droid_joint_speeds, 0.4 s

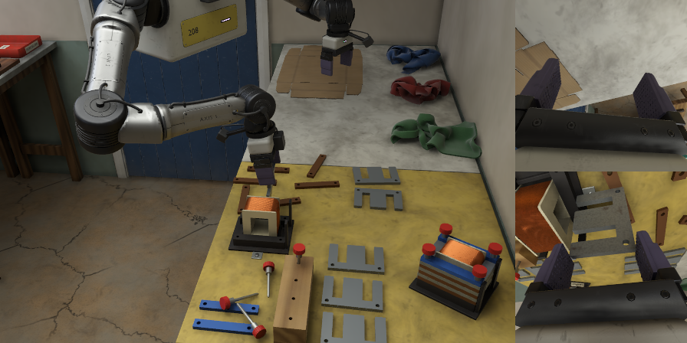R joints 61 48 -82 117 63 -79 36, 450 -181 135, 12 10 -99, -54 84 2, 80. L joints -19 62 7 144 64 -103 44, 261 365 179, 0 0 -100, 0 -100 0, 94. Torso joints 404. Base. Camera 1146 -953 793, -58 61 -54, 74 67 -4

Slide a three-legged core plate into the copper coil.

[0.05, -0.35, 0.02, -0.63, 0.01, 0.19, -0.27, 0.68, -0.03, 0.00, 0.02, 0.00, 0.00, 0.00, -0.01, 0.00, 0.000, 0.000, 0.000, 0.000]
